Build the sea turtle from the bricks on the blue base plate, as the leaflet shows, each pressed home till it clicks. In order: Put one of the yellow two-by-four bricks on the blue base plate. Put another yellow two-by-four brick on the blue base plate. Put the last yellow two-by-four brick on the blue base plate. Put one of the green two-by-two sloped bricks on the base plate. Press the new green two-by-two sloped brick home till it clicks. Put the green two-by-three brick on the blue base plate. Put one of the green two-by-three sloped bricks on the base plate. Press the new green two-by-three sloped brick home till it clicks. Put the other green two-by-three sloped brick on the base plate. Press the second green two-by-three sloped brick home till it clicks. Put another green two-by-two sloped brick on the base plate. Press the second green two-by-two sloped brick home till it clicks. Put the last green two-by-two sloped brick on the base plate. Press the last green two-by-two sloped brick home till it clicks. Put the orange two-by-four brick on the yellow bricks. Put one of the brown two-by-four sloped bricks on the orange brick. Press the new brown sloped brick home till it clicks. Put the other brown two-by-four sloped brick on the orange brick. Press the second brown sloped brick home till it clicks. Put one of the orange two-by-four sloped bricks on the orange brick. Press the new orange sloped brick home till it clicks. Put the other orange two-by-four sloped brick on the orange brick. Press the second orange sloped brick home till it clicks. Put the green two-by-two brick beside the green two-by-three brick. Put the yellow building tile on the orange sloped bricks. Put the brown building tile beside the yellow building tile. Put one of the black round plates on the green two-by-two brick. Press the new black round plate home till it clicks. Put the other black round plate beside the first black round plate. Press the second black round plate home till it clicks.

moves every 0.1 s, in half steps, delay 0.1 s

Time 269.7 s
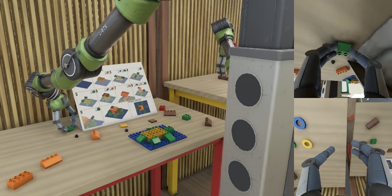C515 R599554557500600499425500434041t500470645i512529647m488529647e598554480 L409604506529595488553494584028t500523645i512480646m488477647e447525445

Li500509497
hold
hold
L505496497
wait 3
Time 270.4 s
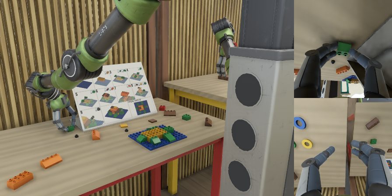C515 R599554557500600499425500434041t500470645i512529647m488529647e598554480 L409604506529595488553494584028t500523645i512480646m488477647e447525445

hold
L502494498
L502490498
L502482498
L503476497
L503466497
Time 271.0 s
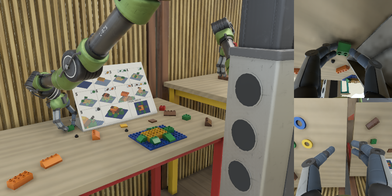C515 R599554557500600499425500434041t500470645i512529647m488529647e598554480 L409603506529595488553494584028t500523645i512480646m488477647e447526444

L497458495500496500500
L472464486500480500500
L446478476500460500500
L433504471500450500500
